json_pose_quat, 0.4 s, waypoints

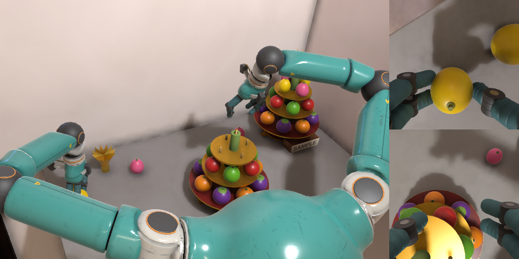R 525 -118 271, 37 8 -93, 19 -98 0, 55, tips 0 -37 146, 12 36 147, -12 35 147. L 492 384 49, 0 0 -100, 93 -37 0, 34, tips 0 25 144, 12 -26 146, -12 -26 146. Base. Camera -392 331 967, 75 -25 -61, -27 -96 6
{"right": {"position": [0.525, -0.118, 0.271], "rotation": [0.021, -0.977, -0.096, -0.191], "gripper": 0.055, "thumb": [0.000, -0.037, 0.146], "index": [0.012, 0.036, 0.147], "middle": [-0.012, 0.035, 0.147]}, "left": {"position": [0.492, 0.384, 0.049], "rotation": [0.001, 0.829, 0.560, 0.000], "gripper": 0.034, "thumb": [0.000, 0.025, 0.144], "index": [0.012, -0.026, 0.146], "middle": [-0.012, -0.026, 0.146]}, "base": [0.000, 0.000, 0.000]}

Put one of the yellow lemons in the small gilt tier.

{"right": {"position": [0.595, -0.155, 0.219], "rotation": [0.012, -0.979, -0.056, -0.196], "gripper": 0.056}, "left": {"position": [0.486, 0.327, 0.095], "gripper": 0.019, "thumb": [0.000, 0.004, 0.137], "index": [0.012, -0.009, 0.141], "middle": [-0.012, -0.008, 0.141]}}
